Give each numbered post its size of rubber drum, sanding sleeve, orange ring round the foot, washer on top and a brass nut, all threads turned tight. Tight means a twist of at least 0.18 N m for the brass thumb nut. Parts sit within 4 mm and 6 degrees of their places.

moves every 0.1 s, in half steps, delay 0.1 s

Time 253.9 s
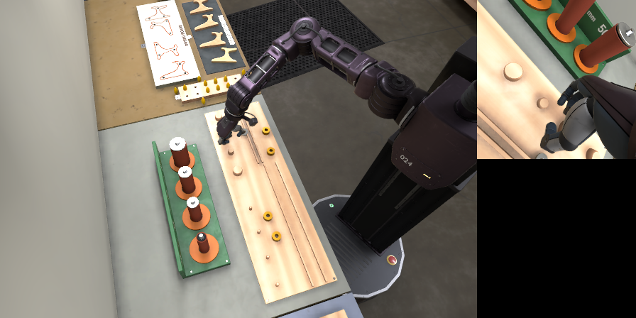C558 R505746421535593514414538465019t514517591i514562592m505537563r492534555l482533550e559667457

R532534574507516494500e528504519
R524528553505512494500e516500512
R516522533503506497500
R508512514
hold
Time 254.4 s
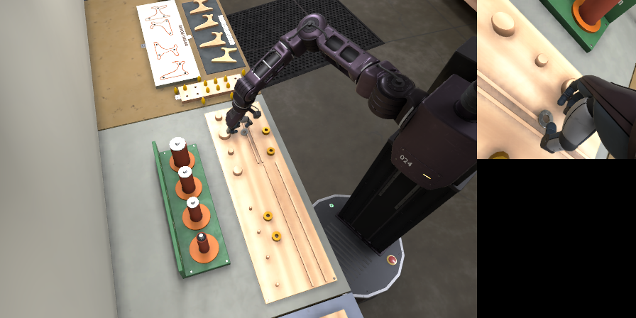C558 R510752434539591514413542474019t514517591i514562592m505537563r492534555l482533550e564667460

hold
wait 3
R498500494
hold
hold
hold
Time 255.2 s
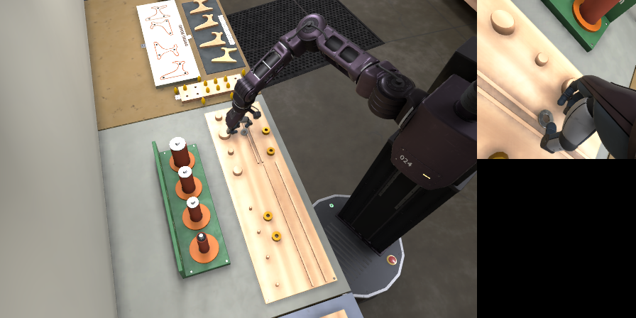C558 R510752433539591515413542474019t514517591i514562592m505537563r492534555l482533550e563667460

R506510500502502501500
R511522501
R513526502
R511522501
R507514502
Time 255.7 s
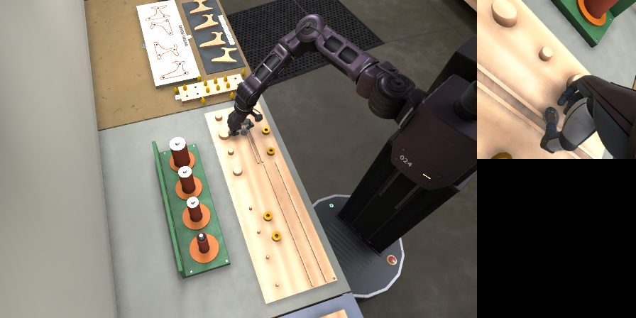C558 R512756434538591515412541475019t514517591i514561592m505537563r492534555l482533550e563667459

hold
Ri500501500
Rt500505500i500495500
R500506500
Ri500495500
Ri500495500
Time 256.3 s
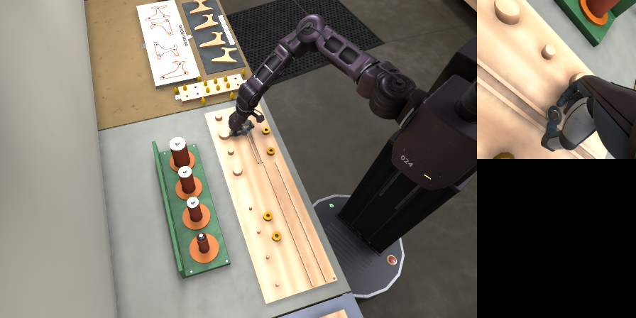C558 R512757434538591515412540475013t514521591i514557591m505537563r492534555l482533550e562667459

R502504501t500502500
Ri500496501
Rt501503500i501496501
R504504501502500499500t501503500i501496501
Rt500504500i500495500
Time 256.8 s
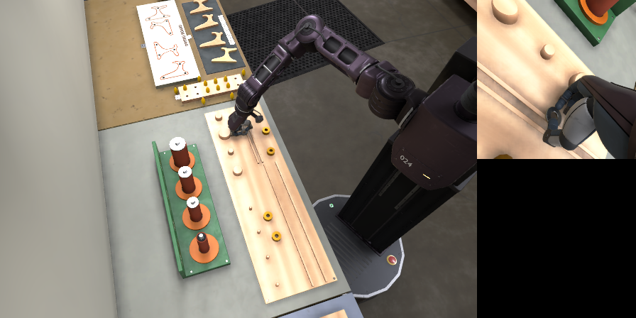C558 R512757434538591515412541475007t514524590i515551591m505537562r492534555l482533550e562667459

Ri499500500
R506502500t500503500
Rt500503500
Rt500503501i500501501
Rt500503501
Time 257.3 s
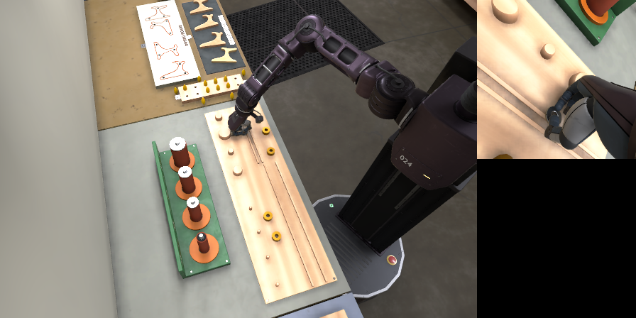C558 R512758434538591515412541475002t514529590i515551591m505537563r492534555l482533550e562667459

Rt500503501
Rt500503500
Rt500503500
Rt500503500
hold
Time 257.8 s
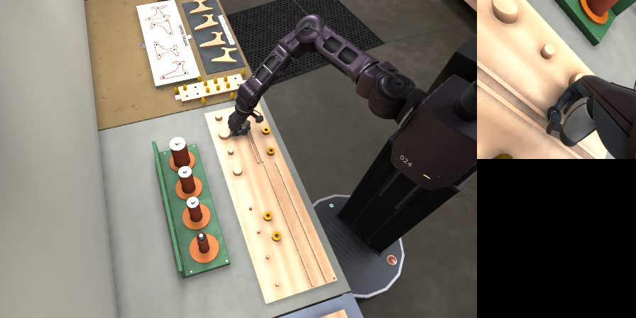C558 R512758434538591515412541475000t514534590i515551591m505537563r492534555l482533550e562667459

Rt500503501
Rt501500499i500498500
Rt501503497i501495498m500500498r500500498l500500498
Rt501506495i501491496m500500497
Rt501507496i501492496r500500497l501500498
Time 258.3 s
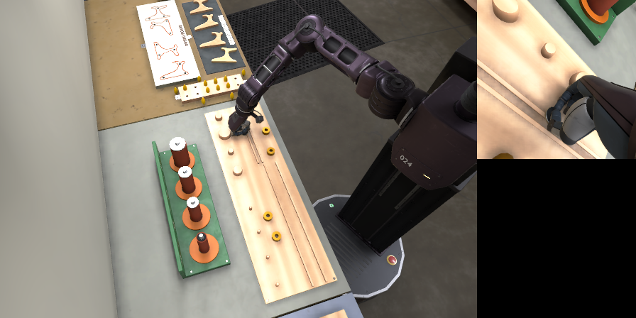C558 R512758434538591515412541475000t515537588i516547590m505537561r492534554l482533549e562667459

Rm500500497l501501498
Rt500497502i500501502m500499500r500500499l501500500
Rt499500502i500498502m500500503r500500503l500500502
Ri500497502
R501500498i500497501
R502500499t500499500i500499500
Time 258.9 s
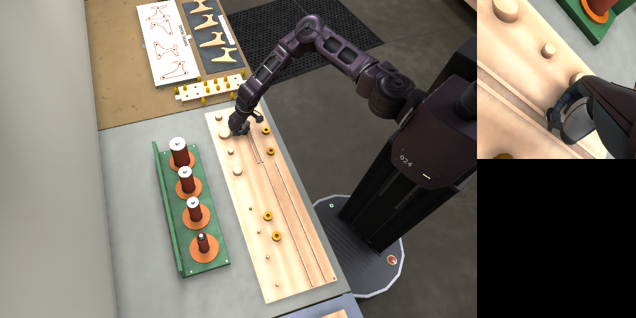C558 R512758434538591515412541475000t514536591i516545591m505537562r492534555l482533550e562667459

Rt501505497i501496498m500500499r500500499
Rt502509495i502493496m500500497r500500497l500500498
Rt502511494i502491495
hold
R501500498t501505496i500494496
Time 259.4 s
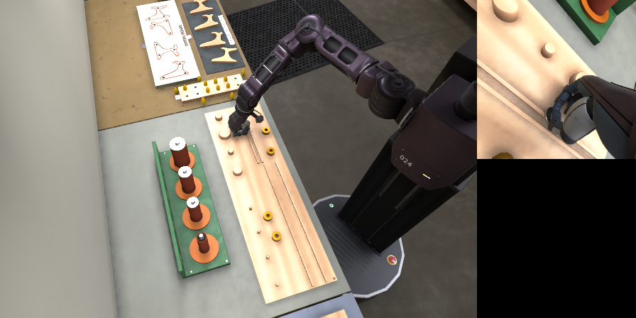C558 R512758434538591515412541475000t514537590i516545591m505537559r492534553l482533548e562667459

Rt501494501i500505500m500500501r500500501l500500501
Rt500484502i498515501m500500502r500500502
Rt500481501i498517501m500500503
Rt499483500i497515501r500500502l500500502
Rt500490500i498513501
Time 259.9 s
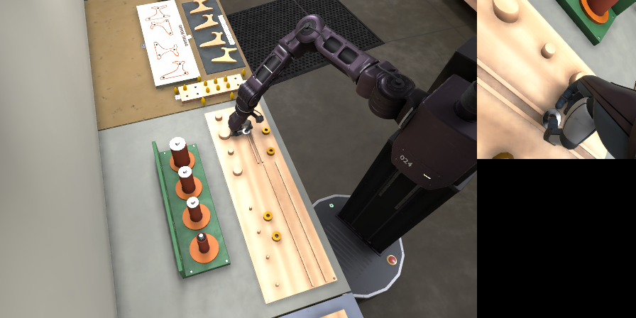C558 R512757434538591515412541475014t514520591i515557590m505537562r492534555l482533549e562667459

Rt500497500i498510501l500500501
Ri498510501
Ri498510501
hold
hold
R495488497i498509502
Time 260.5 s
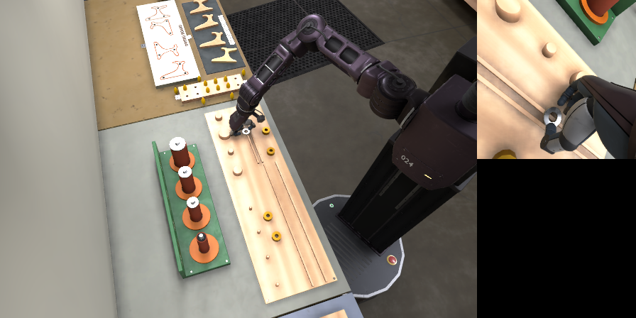C558 R513757434538591515412541475019t514517591i514561590m505537562r492534555l482533550e563667460

R495474497i498510502
R497470497i499505501
R501472498i501495500
R503480497i501493499
Ri501493499
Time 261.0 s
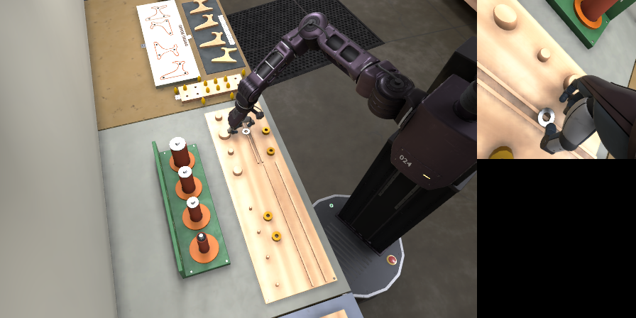C558 R512752434538591516412541475023t514516591i513567593m505537562r492534555l482533550e565666461

hold
hold
hold
R501488498
R501478498499500502500
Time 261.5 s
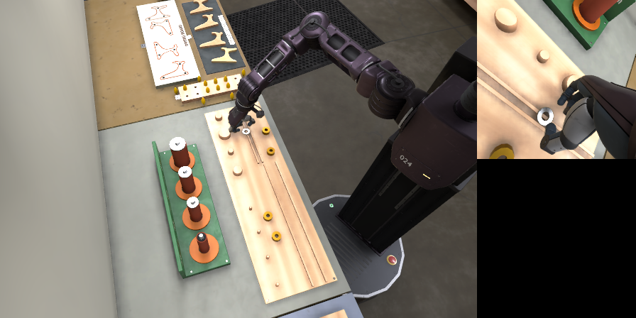C558 R512750434538591515412541475020t514516591i514562592m505537562r492534555l482533550e566666462

R502486501497500511500
R505498503492500521500
R507506504488502529500
R509506502485502534500e552512522
R509506502485500536500
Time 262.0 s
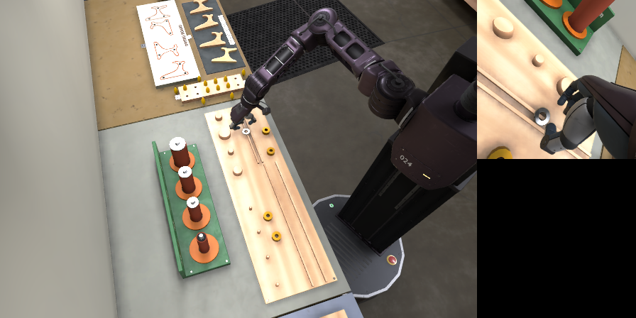C558 R512750435520598508406522474020t514516591i514562592m505537562r492534555l482533550e575666466

R507508502485500536500
R506514500489500526500
R504518499492500517500
R501514498
hold
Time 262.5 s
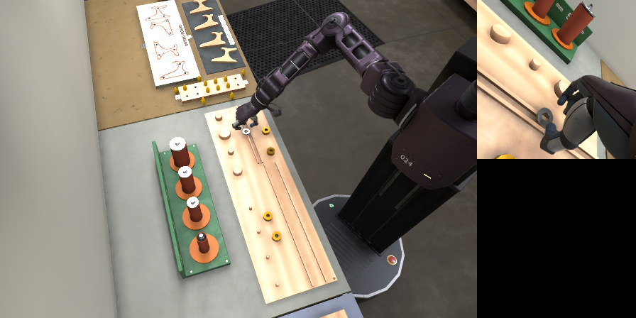C558 R513753435500600500404500472020t514516591i514562592m505537562r492534555l482533550e584673469

hold
hold
R503508495
R506516492
R504518493
R503516495t500502500i501495500
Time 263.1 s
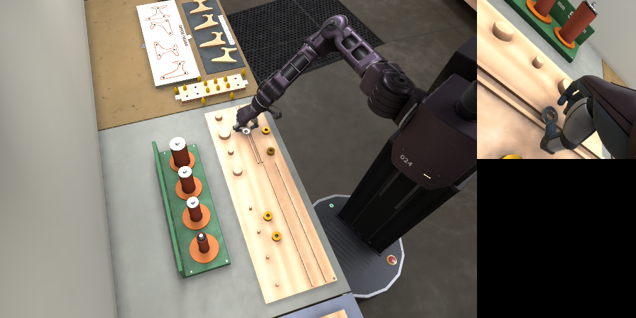C558 R514756434500600500404500473020t514516591i514562592m505537562r492534555l482533550e584675469

R501512498
Ri500495500
Rt500503500i500495500
Rt500504500i500495500
Rt500500499i500499499
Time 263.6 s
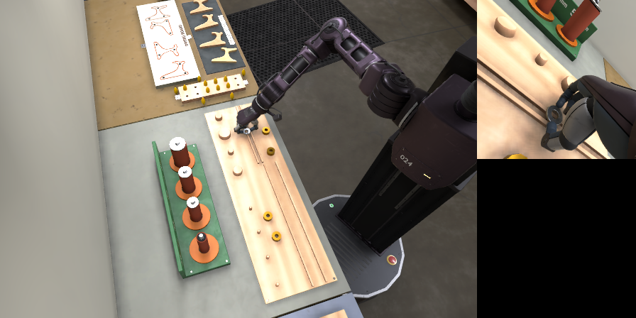C558 R514757434500600500404500473014t514519591i514556592m505537562r492534555l482533550e584676468

R501498498t500503498i501496497m500500499r500500499l500500499
R501496498m500500498r500500498l500500498
Rt501505499i501495499m500500497
Ri501494498r500500497l501500498
Rt500505499i501492498m500500497l501500498
